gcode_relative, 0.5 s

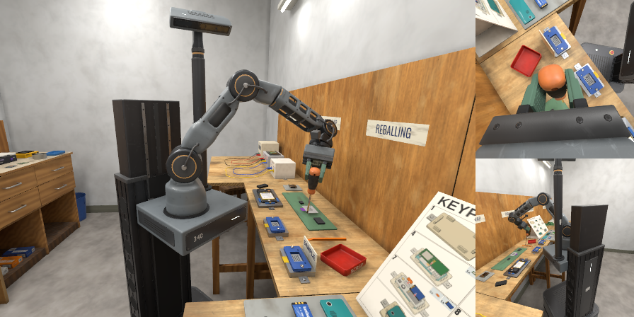R 400 262 218, 16 -68 -71, -94 -32 9, 33. Base. Camera 678 -438 434, -64 73 -22, 75 66 1

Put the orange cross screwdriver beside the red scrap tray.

G91 G1 X131.1 Y20.8 Z-27.3 A12.1 B0.7 C20.3 S29.3
